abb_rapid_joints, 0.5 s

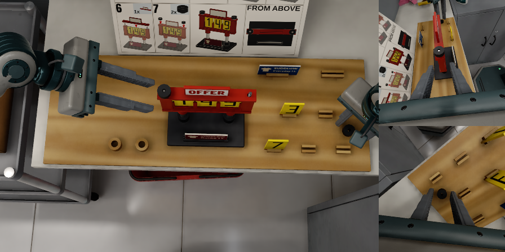R joints 80 55 -101 105 -101 73 -82, 563 -334 36, 0 0 -100, 71 70 0, 42. L joints 66 48 -71 105 -74 57 -45, 587 96 177, 0 -74 -67, -100 0 0, 40. Torso joints 840. Base. Camera 314 -18 1040, 24 3 -97, 3 -100 -3
T_ROB_R: MoveAbsJ [79.8,54.5,-100.9,104.9,-101.0,73.0,-82.2], vmax, fine, tool0;
T_ROB_R: g_MoveTo 42.2;
T_ROB_L: MoveAbsJ [65.7,48.3,-71.3,104.8,-73.6,56.6,-45.2], vmax, fine, tool0;
T_ROB_L: g_MoveTo 40.1;
Set_torso [839.7];
Set_base [0.0,0.0,0.0];

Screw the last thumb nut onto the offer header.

T_ROB_R: MoveAbsJ [78.9,54.2,-101.2,104.7,-102.6,72.1,-81.7], vmax, fine, tool0;
T_ROB_R: g_MoveTo 2.2;
Set_base [-0.1,0.0,0.0];
